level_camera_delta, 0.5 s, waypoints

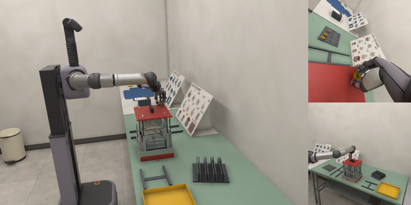R 4 454 1457, -2 100 2, 56 -1 83, 20, tips 12 23 104, 17 55 106, 3 56 105, -11 49 102. Base. Camera 1503, -2 29 96, 100 6 0

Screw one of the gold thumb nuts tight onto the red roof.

R500500501500582499485t504525491i500482494m501489496r500500500 B500500500
